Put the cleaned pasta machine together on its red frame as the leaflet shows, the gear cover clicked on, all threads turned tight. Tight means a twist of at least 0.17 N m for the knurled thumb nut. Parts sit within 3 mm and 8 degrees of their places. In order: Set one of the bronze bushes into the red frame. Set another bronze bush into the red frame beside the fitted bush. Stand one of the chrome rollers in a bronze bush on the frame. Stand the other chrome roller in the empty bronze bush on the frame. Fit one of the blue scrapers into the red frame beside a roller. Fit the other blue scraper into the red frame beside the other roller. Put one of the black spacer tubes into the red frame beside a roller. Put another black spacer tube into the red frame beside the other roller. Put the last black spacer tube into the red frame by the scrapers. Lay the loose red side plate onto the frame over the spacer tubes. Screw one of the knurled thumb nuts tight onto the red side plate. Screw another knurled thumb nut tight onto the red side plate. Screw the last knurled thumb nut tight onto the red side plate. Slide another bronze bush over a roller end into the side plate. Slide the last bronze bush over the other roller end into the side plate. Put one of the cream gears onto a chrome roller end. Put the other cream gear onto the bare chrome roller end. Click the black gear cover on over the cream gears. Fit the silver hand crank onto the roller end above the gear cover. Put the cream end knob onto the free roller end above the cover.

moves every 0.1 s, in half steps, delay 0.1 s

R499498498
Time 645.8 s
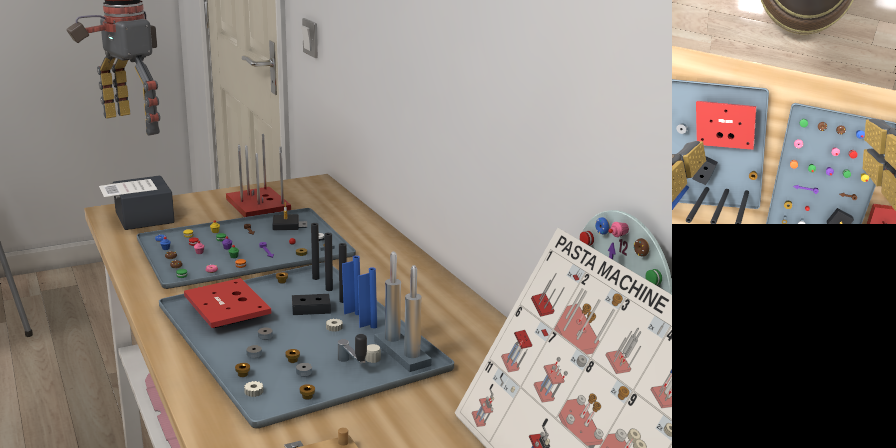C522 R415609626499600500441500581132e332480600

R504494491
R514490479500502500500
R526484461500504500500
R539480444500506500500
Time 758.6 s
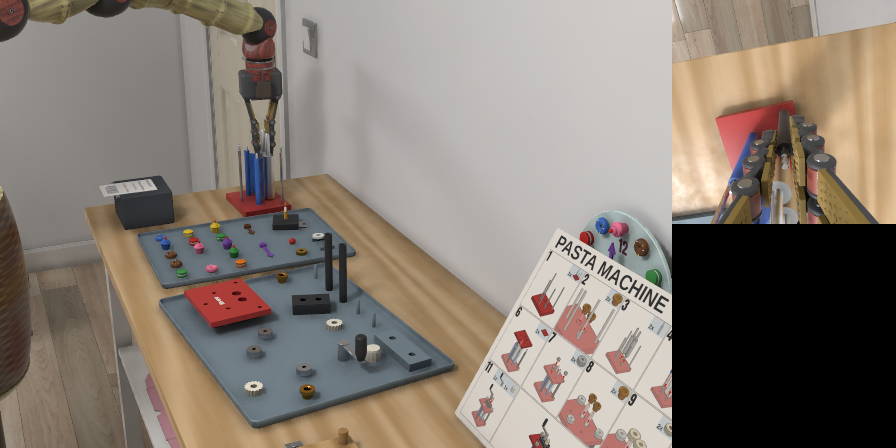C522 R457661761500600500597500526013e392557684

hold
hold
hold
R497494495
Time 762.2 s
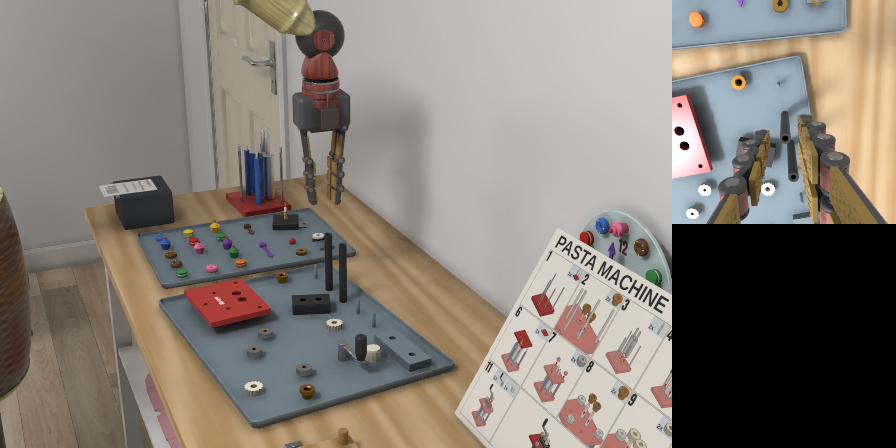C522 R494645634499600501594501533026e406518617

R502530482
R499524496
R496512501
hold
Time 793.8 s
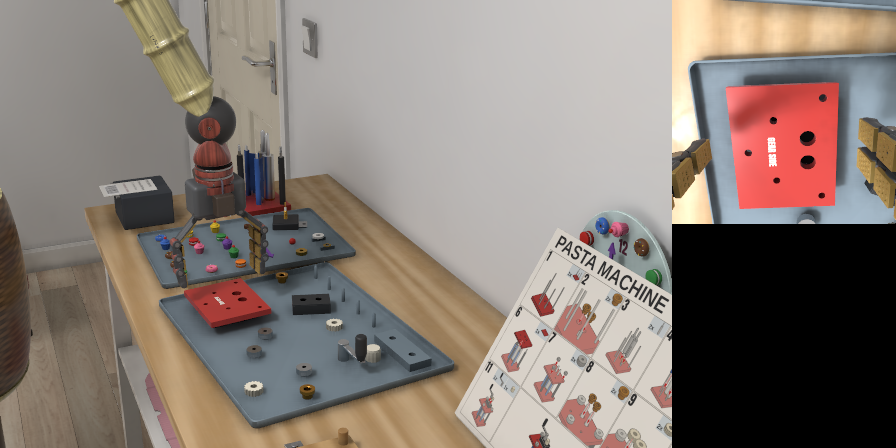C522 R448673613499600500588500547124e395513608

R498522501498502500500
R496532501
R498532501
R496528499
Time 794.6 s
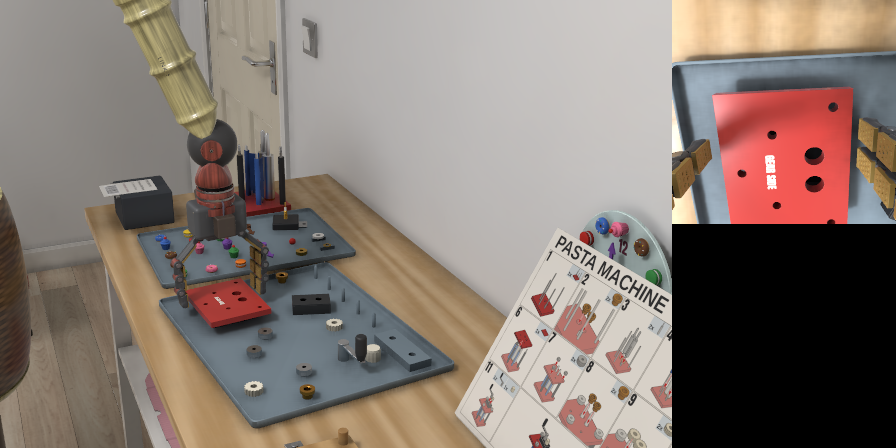C522 R448682613499600500589501546124e400520609

hold
R498496500500500500476
hold
hold
hold
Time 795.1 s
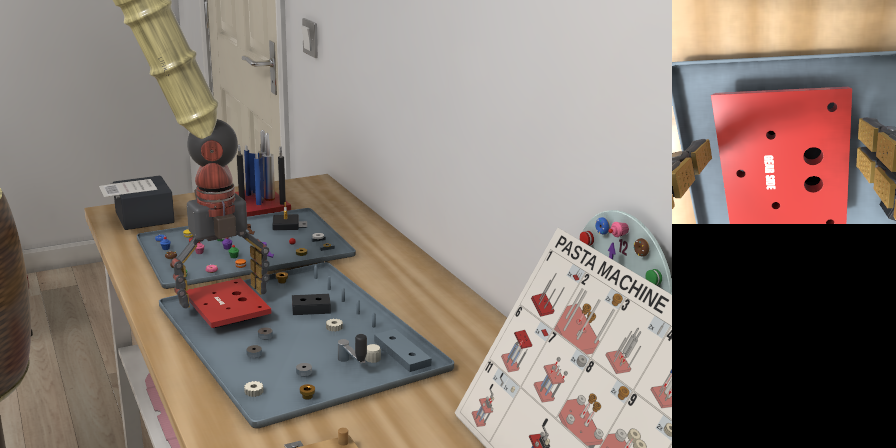C522 R448683613499600500589501546124e400520609

hold
hold
hold
hold
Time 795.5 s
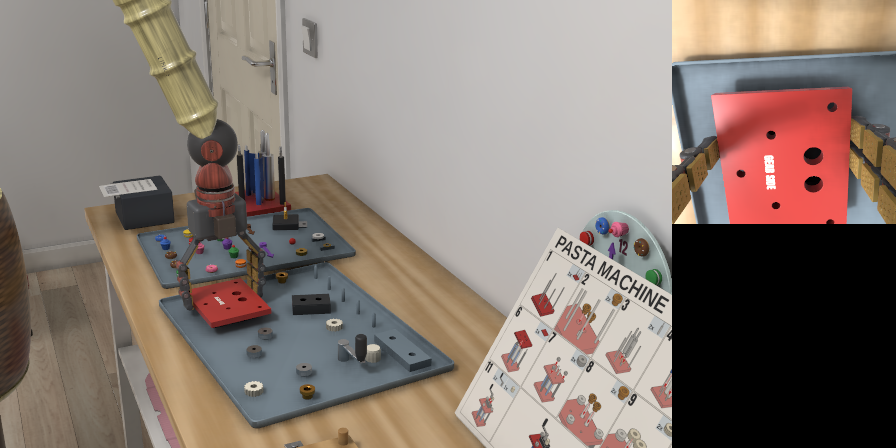C522 R448683613499600500589501546108e400520609

hold
hold
R498494501500500500491
R498482501
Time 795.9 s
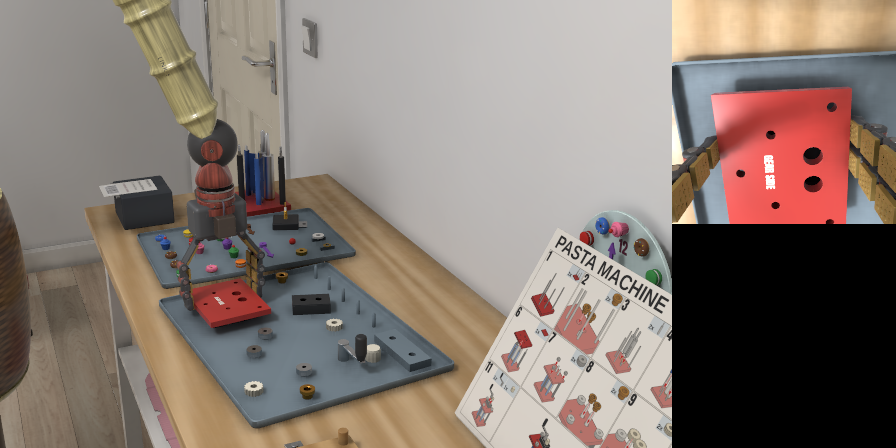C522 R448682613499600500589501546107e400520609

R497464503
R499444514
R497430530
R499426553
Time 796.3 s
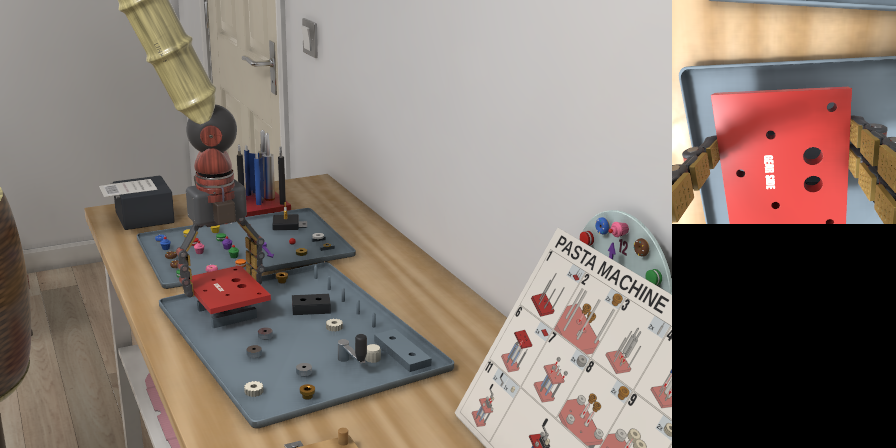C522 R448673616499600500589501546107e394513610

R500428574
R501436587
R501440593
R501444597
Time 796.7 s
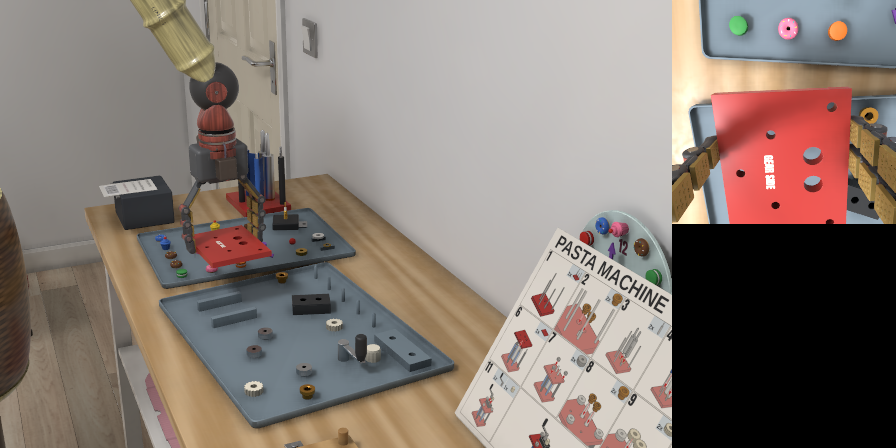C522 R449660634499600499589501546107e388506618

R500450599502502500500
R501454601
R501458603
R501460603
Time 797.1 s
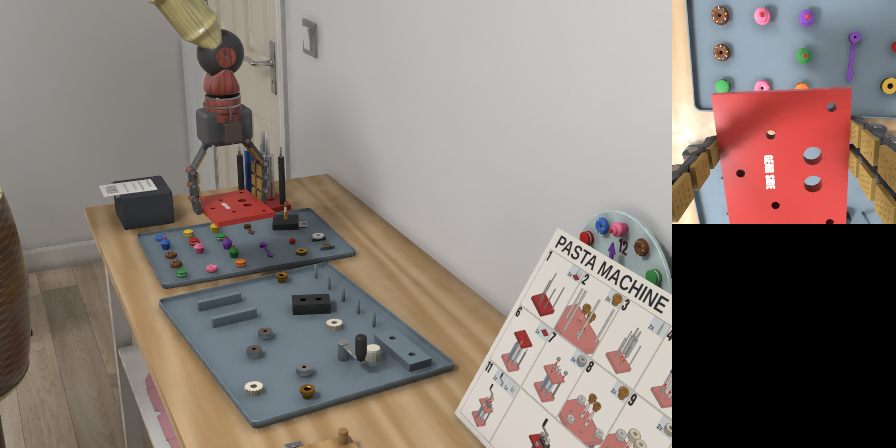C522 R449651655499600499589501545107e384504628

R501462603
R501462605502502499500
R499466605
R501466603
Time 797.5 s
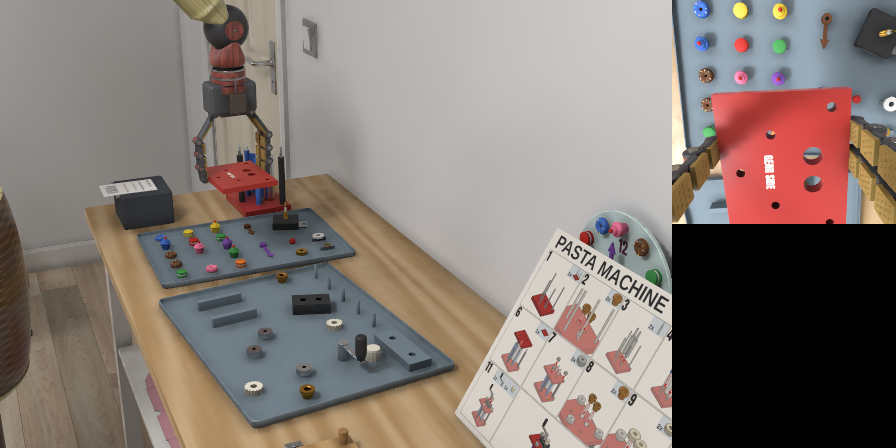C522 R450644678499600499590501544107e382504637

R501468603
R503470604
R503472604500502500500
R503472604
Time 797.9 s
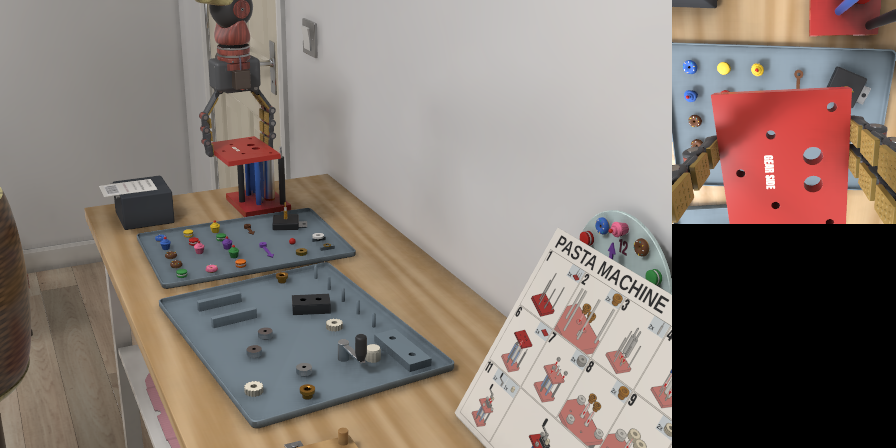C522 R450639698499600499590501544107e382507645

R501474603
R501476603
R501478603
R501480601502502499500
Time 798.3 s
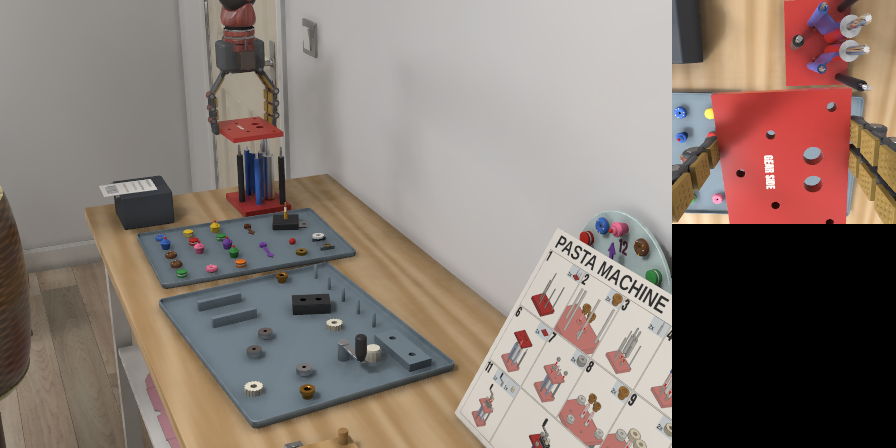C522 R451635724499600498590502543107e383515660

R502482599
R502486591
R501490577
R501498556
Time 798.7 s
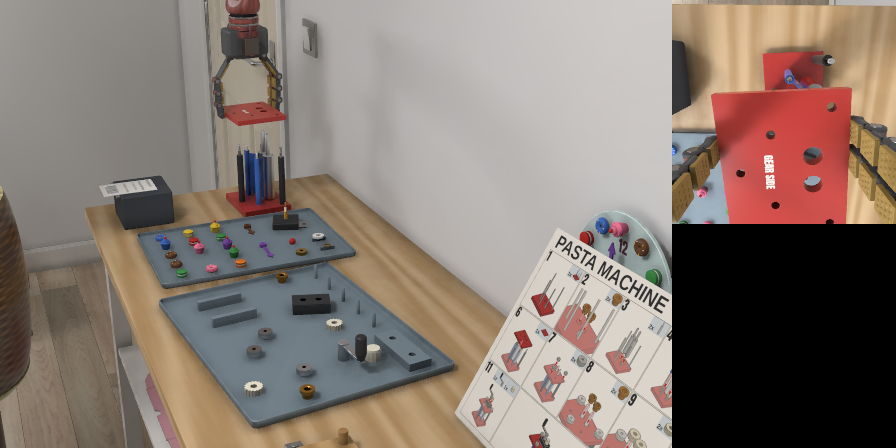C522 R451633744499600499590501543107e385526671

R499506539
R500524518
R500538502
R499536496
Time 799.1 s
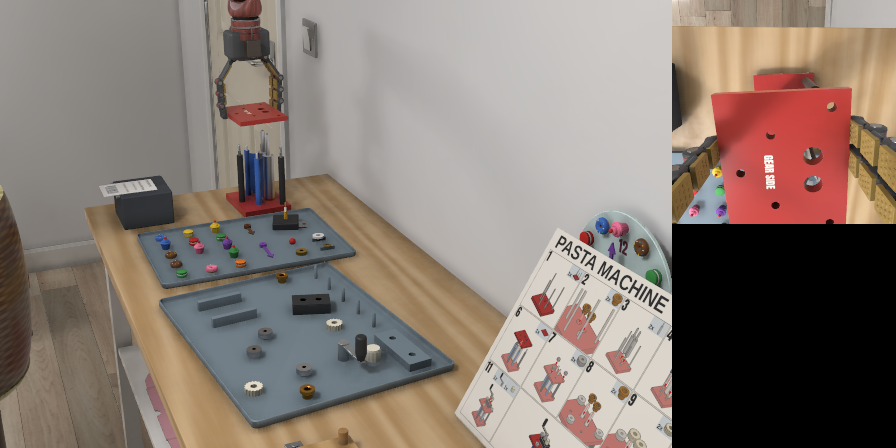C522 R451639750499600499590501543107e386532675

R499524496
R499508496
R499500496
hold
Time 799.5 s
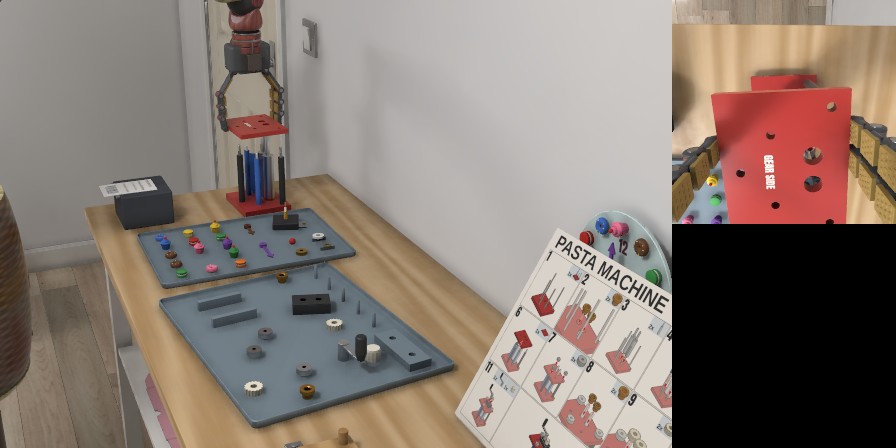C522 R451643750500600500590501543107e387534675

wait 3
R500494494
R500492492
hold
hold
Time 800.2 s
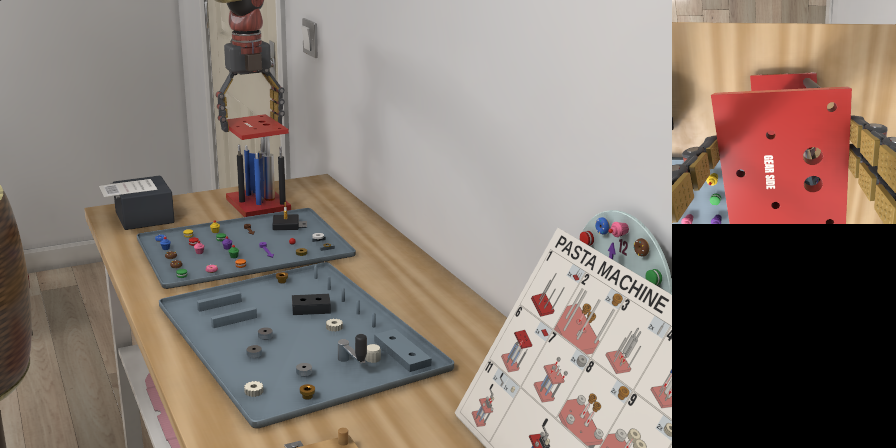C522 R452643749500600500590501543107e387533675

hold
hold
R499498498498502500500
R499502498
R499506498
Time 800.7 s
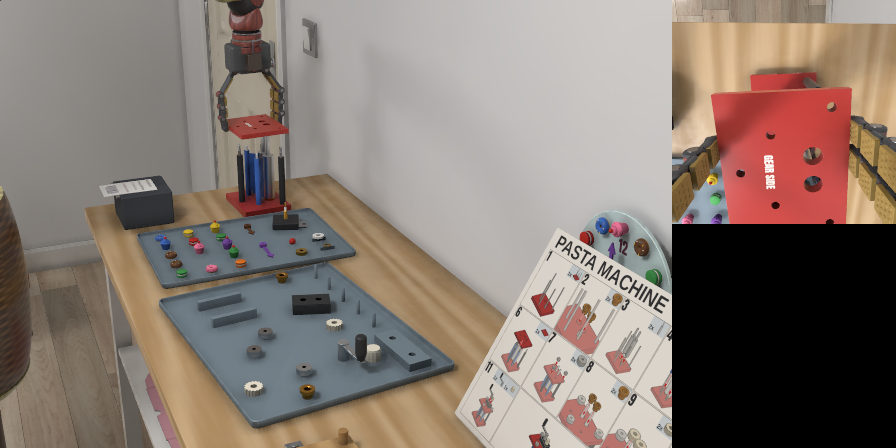C522 R452643750500600499591501542107e387534676

R501506496
R499504496
R499504496
R499504498
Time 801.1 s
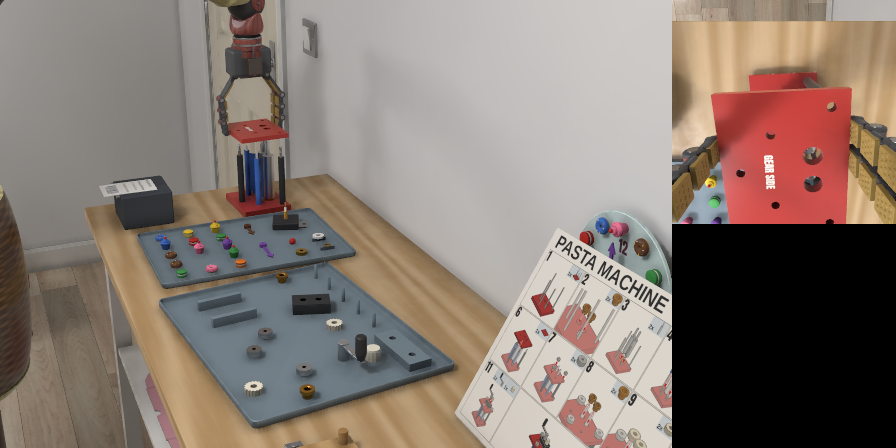C522 R452646750500600499591501542107e387535676

R499504498
R499504498
R499504496
R499504496
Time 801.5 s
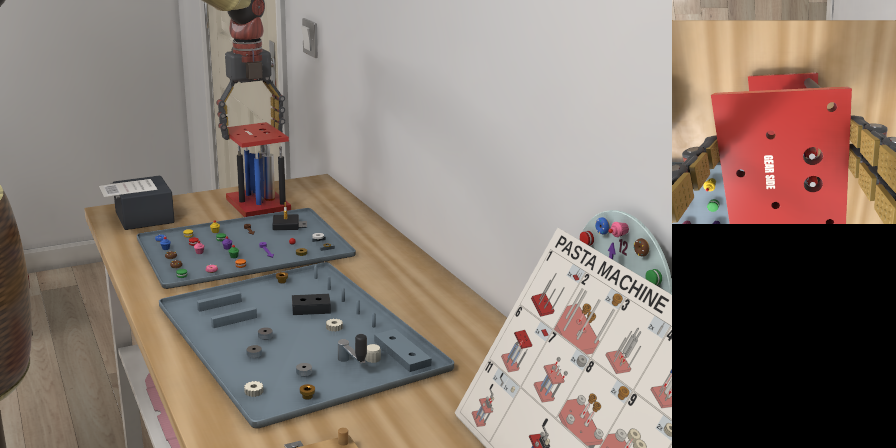C522 R452648750499600499591501542107e388537676

R499504496
R499504496
R499506496
R499506498
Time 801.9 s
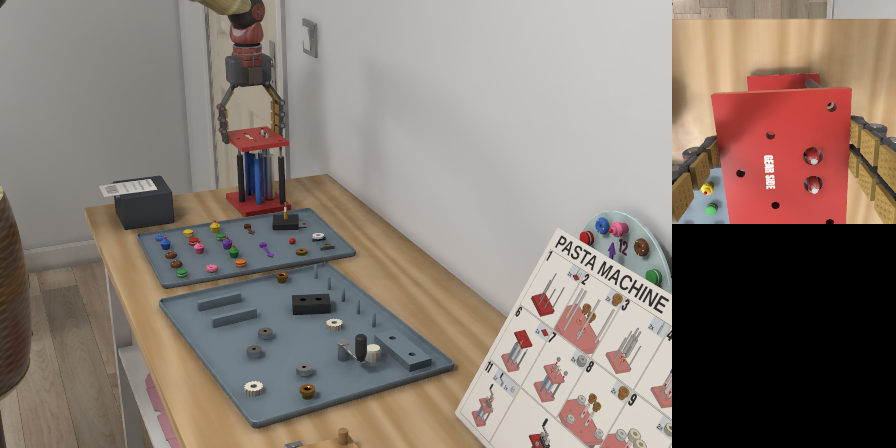C522 R452651750500600499591501542107e388538677

R499506498
R499504496
R499504496
R499504496
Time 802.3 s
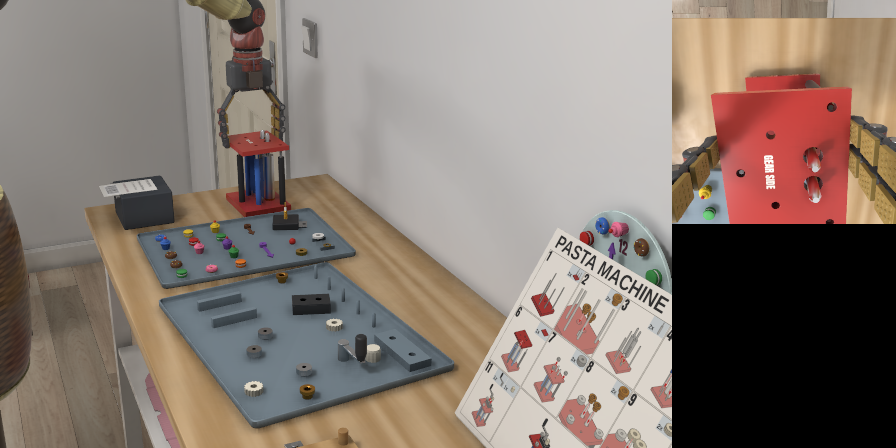C522 R452653750500600499591501542107e388539677

R499504496
R499504498
R499504498
R499504498
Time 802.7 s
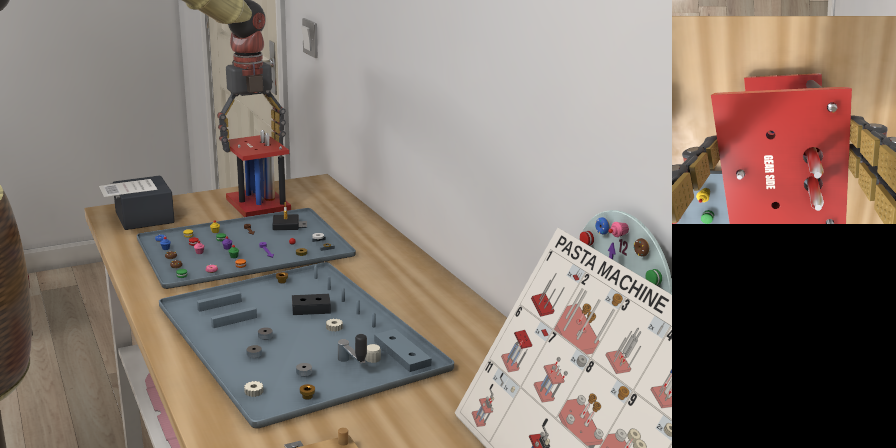C522 R452655750499600499591501542107e389541677

R499504496
R497502495
hold
hold
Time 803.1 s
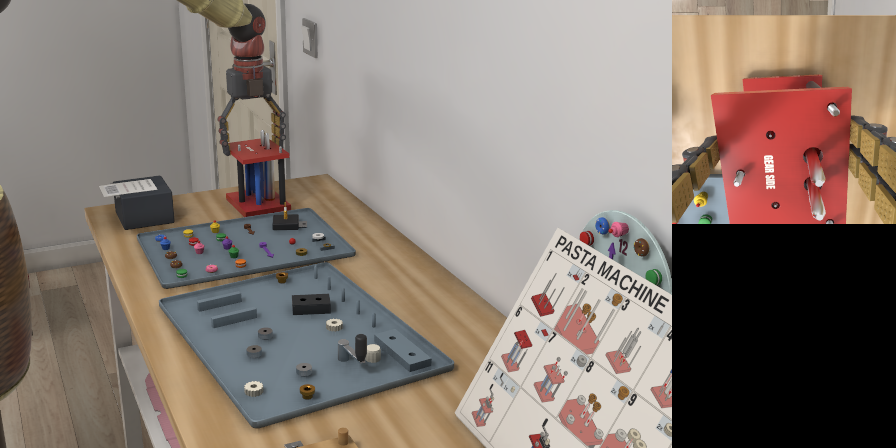C522 R452657750500600499591501542107e389541678

R499496496
R499498496500500502510
R499498496500500502507
hold
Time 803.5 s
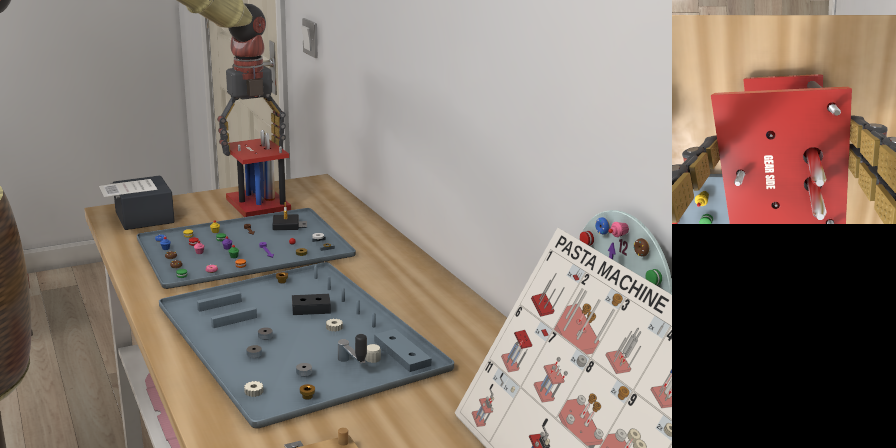C522 R452657750499600498591501542108e389542678

hold
hold
R499486498
R499470498
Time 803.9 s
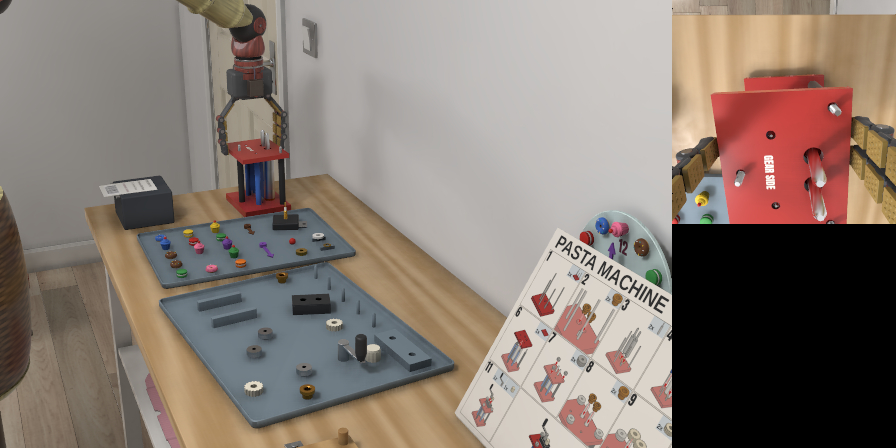C522 R452657749499600498591502542114e389542678

R499450496
R497436495
R499430496
R499436498
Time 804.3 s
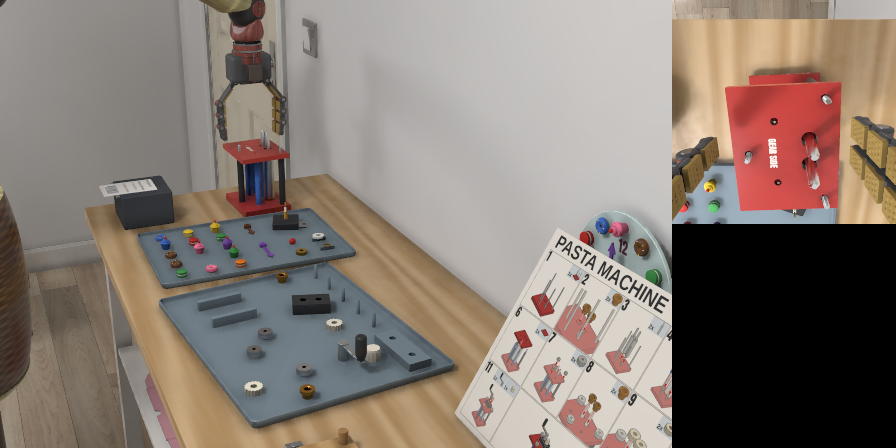C522 R451647749499600499591502542114e388537676

R499458498500500500500
hold
R499498496
hold
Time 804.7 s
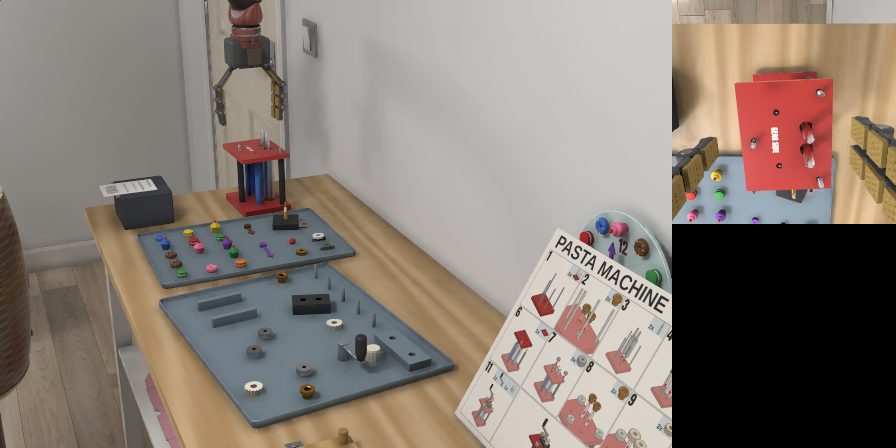C522 R451640750499600499591502542114e387533675

R499494496500500500460
R500482494502500500460
R500470492502498500460
R502464476500494500500
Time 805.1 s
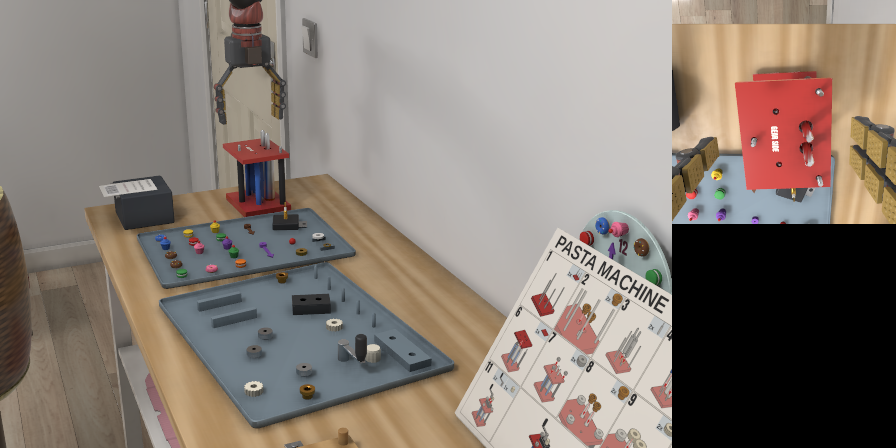C522 R452638749499600499591501542114e386531674

R503470455500490500500
R505476431500484500460
R507482413500480500460
R511488400500476500460
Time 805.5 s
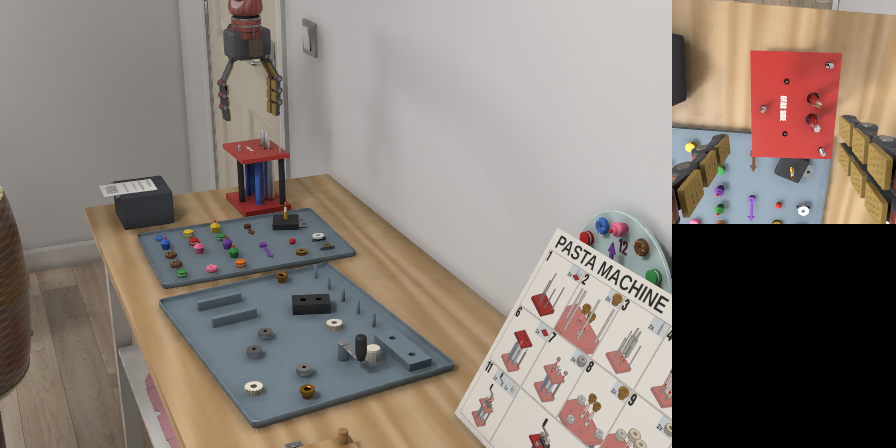C522 R453633736499600499585501552089e385522666

R511494391500474500460
R511498389498472500460
R511502389498472500465
R511506391498472500500
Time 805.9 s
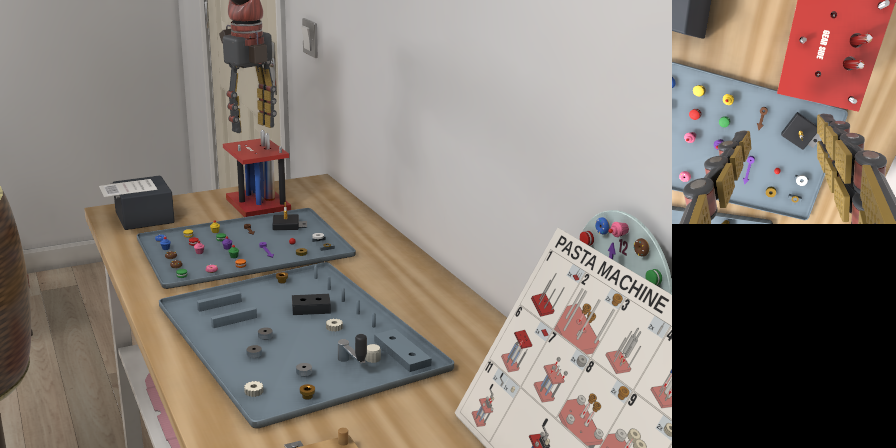C522 R455633716500600499575501567057e385514656

R511506389498472500500
R511508389500472500500
R511510389500474500500
R511512389498474500500
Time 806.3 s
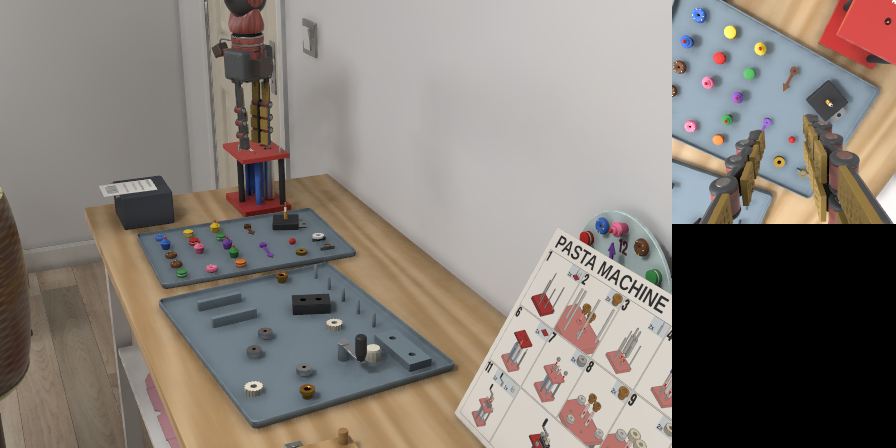C522 R458636690500600500557500582035e384507642

R511512391498472500500
R511514391498472500500
R511516391498472500500
R511516391498474500500
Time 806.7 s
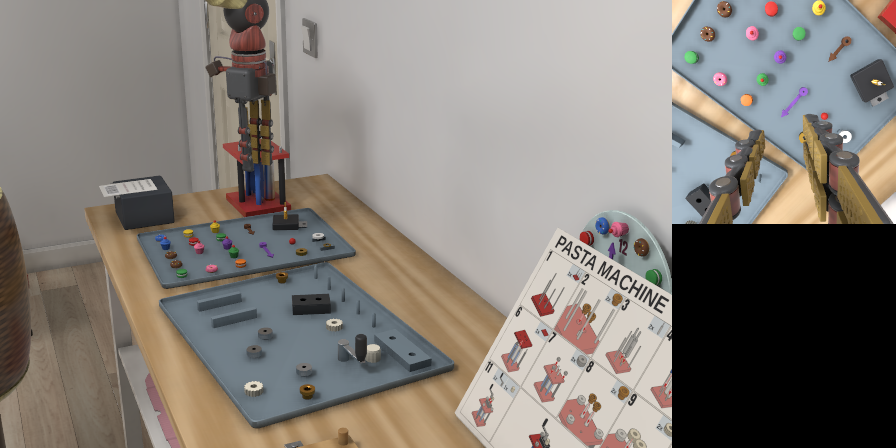C522 R461639667500600500539500592035e385504631

R511518391498474500500
R508518393498472500500
R510520393498472500500
R508522393498474500500
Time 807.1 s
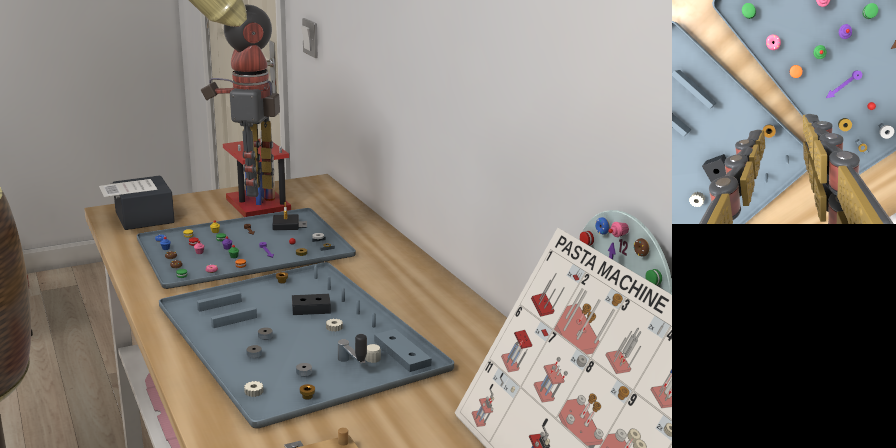C522 R463644644500600500520500598035e388504621

R510524393498474500500
R510524395498474500500
R509528397498472500500
R509530397498472500500
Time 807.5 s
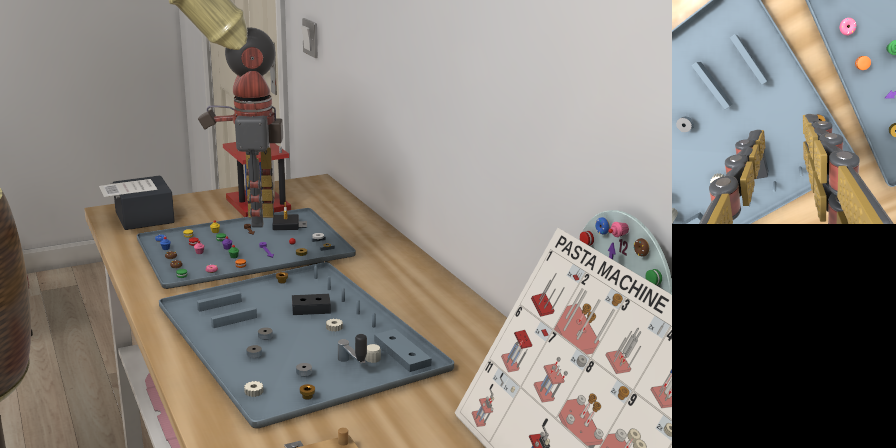C522 R466650621500600500500500600035e391506611

R509532397498474500500
R509536399498476500500
R508540401498474500500
R506544411498476500500
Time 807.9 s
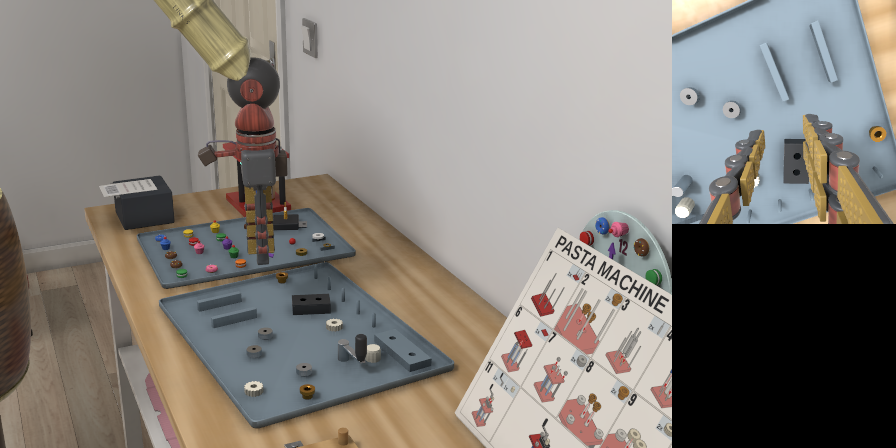C522 R468659599499600501480499598035e397511600

R507546421499480498500
R504552443499486498500
R501552463498490500500
R498544483
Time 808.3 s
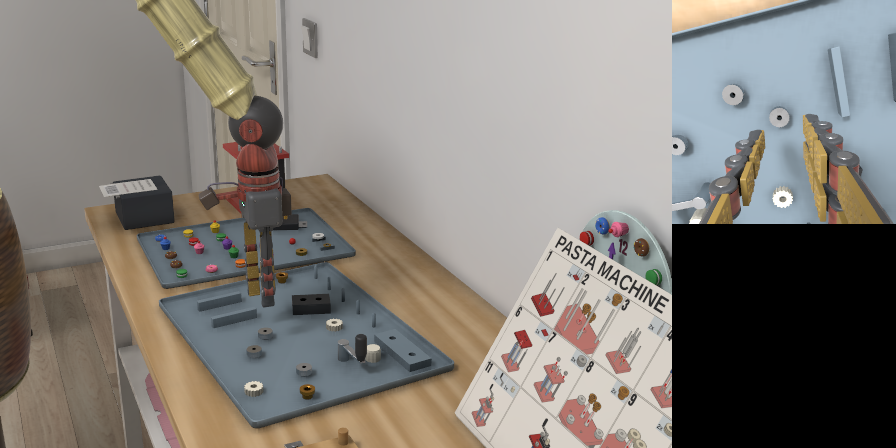C522 R469670586499600501469499595035e403519593

R499530496
R498516501499500498500
hold
hold
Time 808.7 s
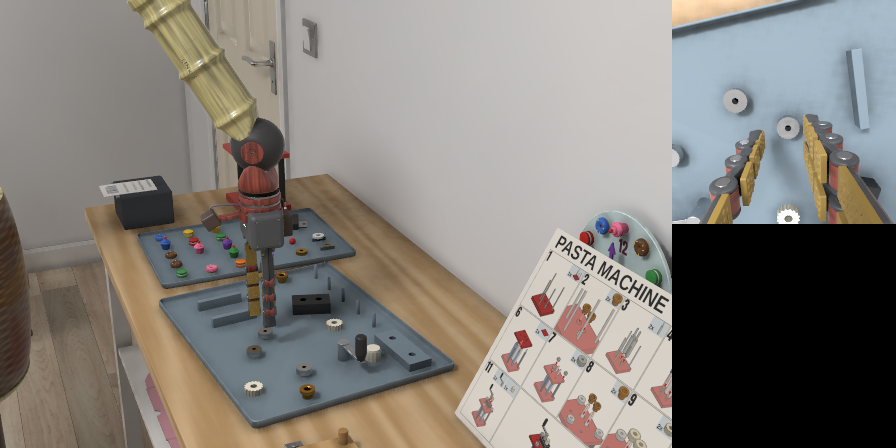C522 R469675585500600500468500595035e405522592

hold
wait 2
R497496503
R497496505
hold
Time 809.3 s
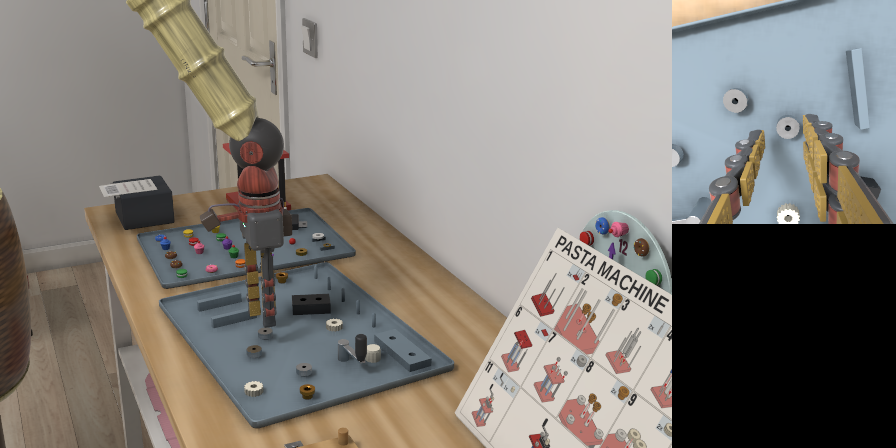C522 R469675586500600500468500595035e405522593

hold
R496498501
R496506501
R496516501
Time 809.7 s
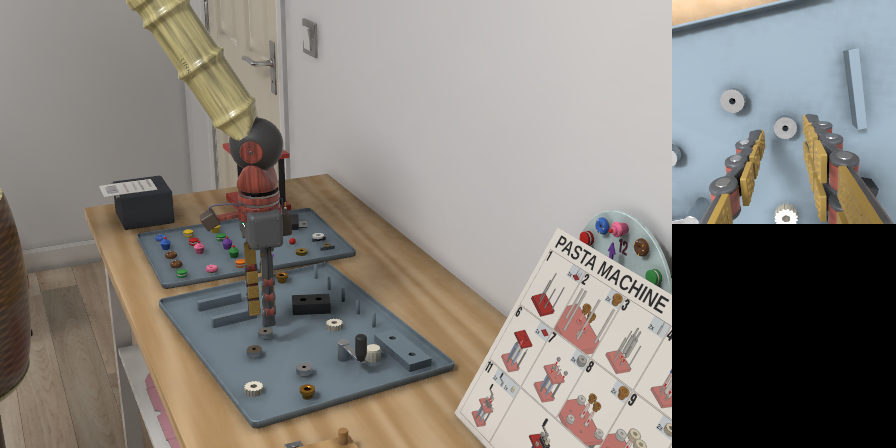C522 R469676586500600500468500595035e405522593

R496524501
R496526501
R496520501
R498514501
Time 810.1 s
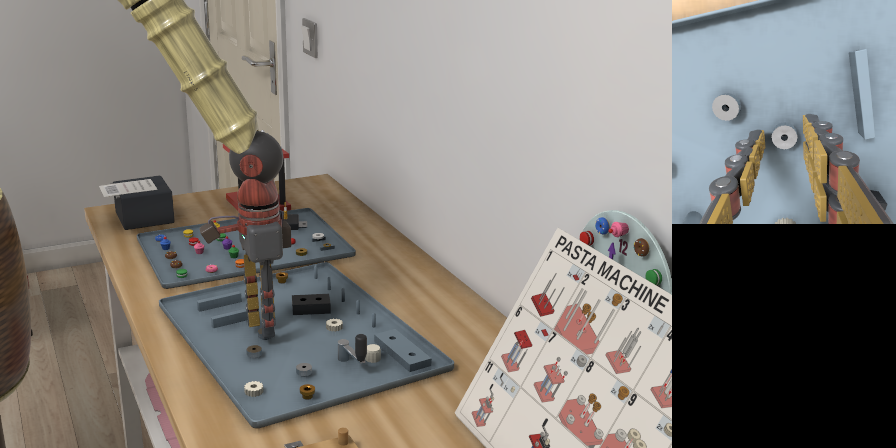C522 R469681586500600500468500595035e407526593

hold
hold
hold
hold
R496498499500500500482
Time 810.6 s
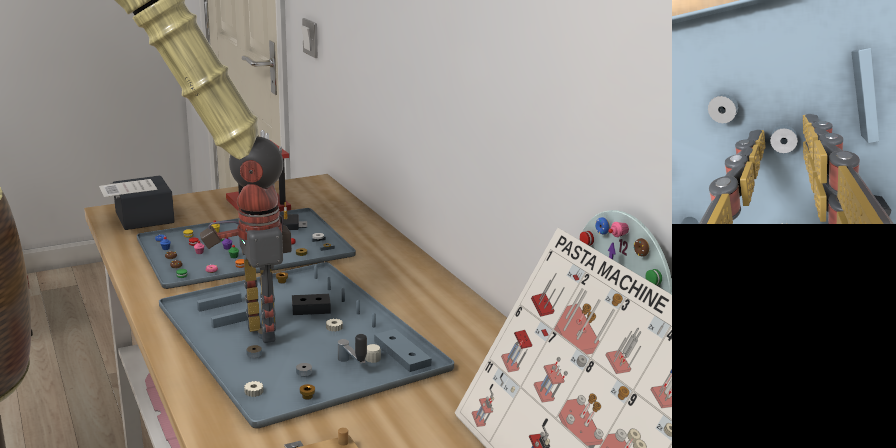C522 R469682586500600500468500595035e408527593

hold
hold
hold
hold
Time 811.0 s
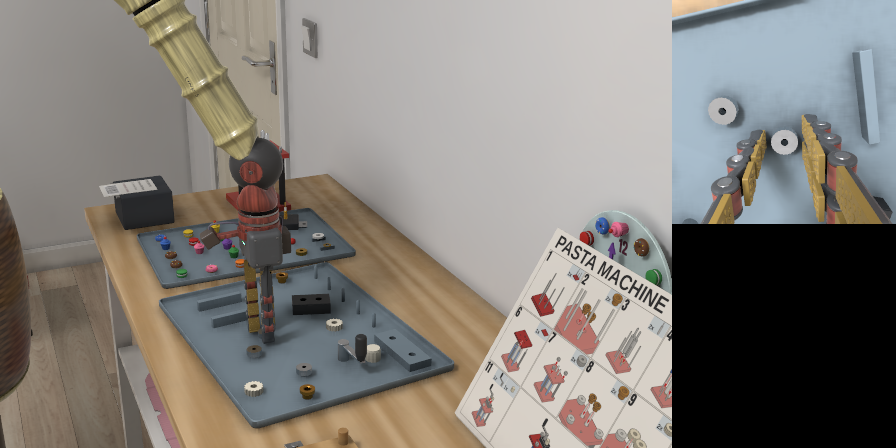C522 R469683586500600500468500595027e408527592

hold
hold
hold
R498492501
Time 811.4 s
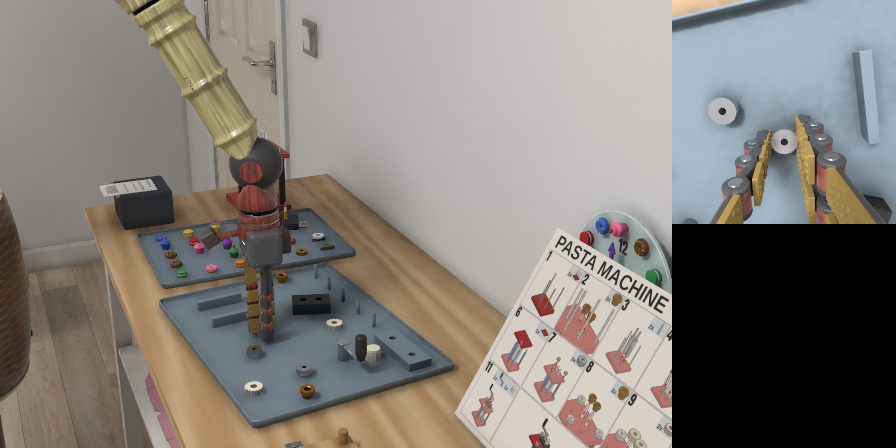C522 R469683586500600500468500595022e408527592

R498480501
R499464506500498500500
R498450518500494500500
R495440536500488500500
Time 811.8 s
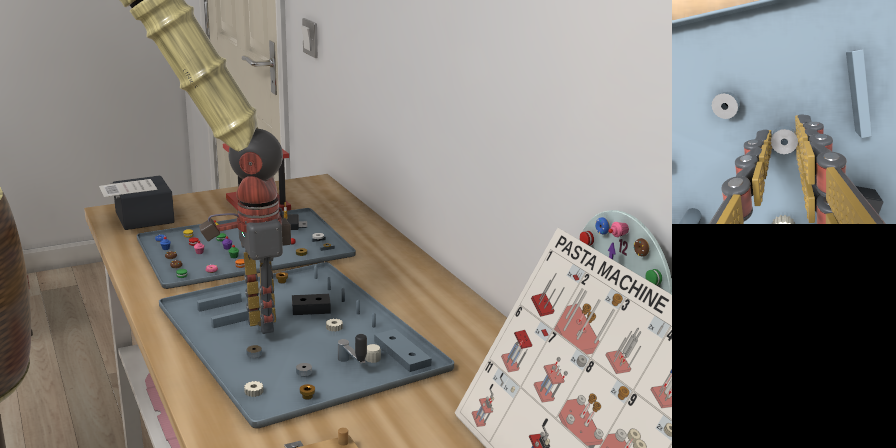C522 R469677588500600500467500594022e405523594

R491436560500480500500
R493438579500472500500
R492444591500468500500
R492448597502466500500
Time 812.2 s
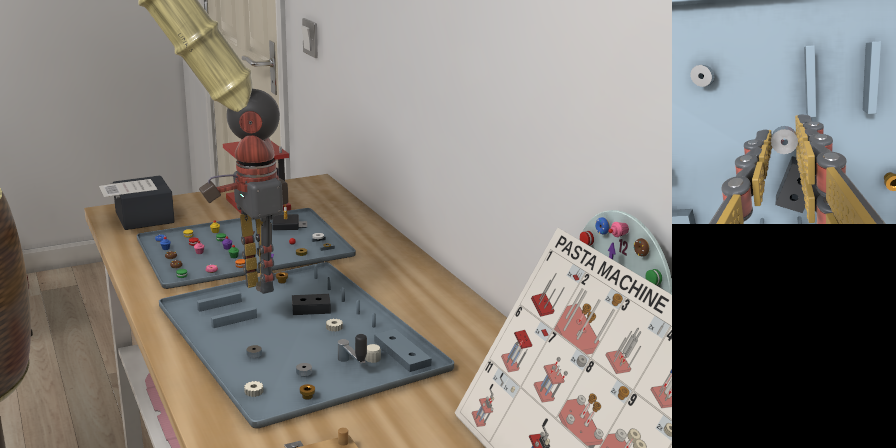C522 R468664603501600499449501586022e399514603

R489454600501466502500
R489458602501464502500
R491462603502464500500
R492464605502464500500
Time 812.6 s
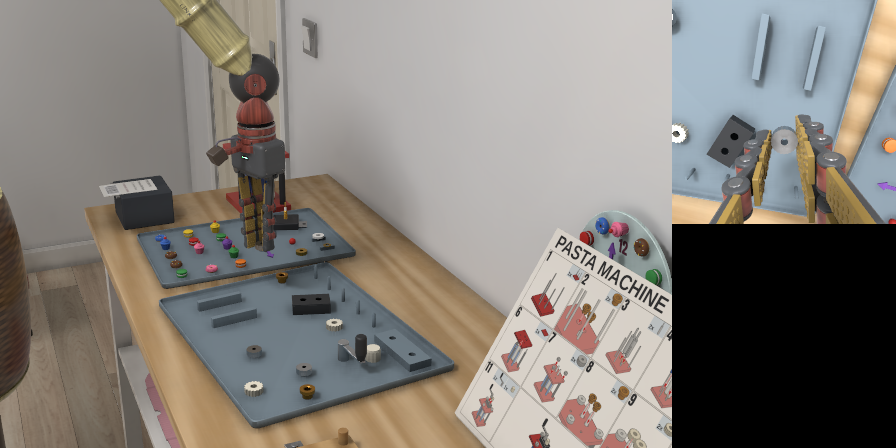C522 R466656625500600500429500570022e395509613

R490466605502464500500
R490468607502464500500
R490468607502464500500
R490470607500462500500
